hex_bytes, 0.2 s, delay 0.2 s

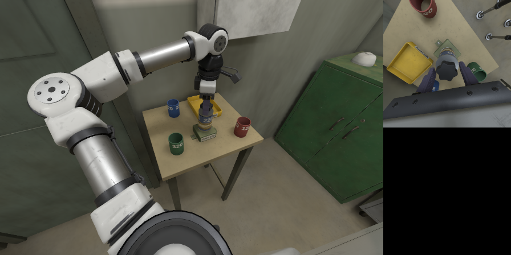R 55 344 440, 0 100 1, -14 1 -99, 57. Camera 499, 0 72 69, 100 0 0

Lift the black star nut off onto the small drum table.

8008018007FC7FBD4B7C2
